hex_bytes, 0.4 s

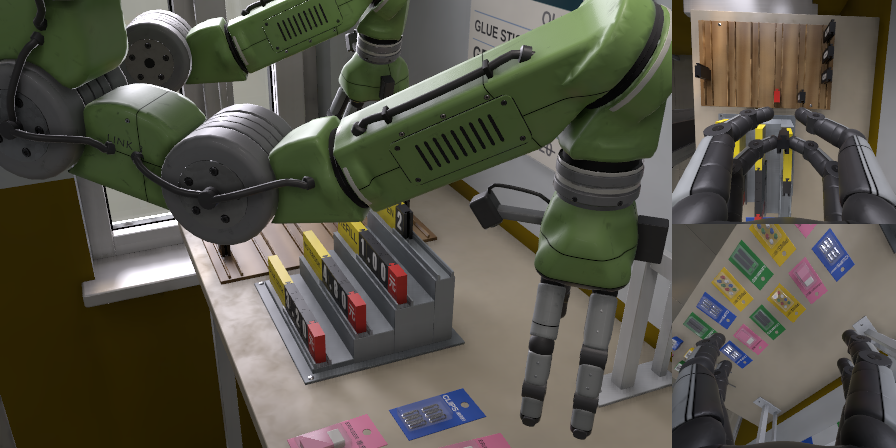R 185 378 480, 0 100 0, 39 0 92, 126, tips 18 -74 147, 18 74 147, -18 74 147, -18 -74 147. L 35 387 1004, -10 95 28, 94 -1 35, 22, tips 19 19 146, 18 -19 147, -18 -13 144, -18 12 144. Base. Camera 1429, -1 46 89, 100 2 0

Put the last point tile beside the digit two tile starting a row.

7FC7FF8028008008000008008008008008008008008008008008008003BC8466B47FC7F380CD2C800800800800800800800800800800800800800800800
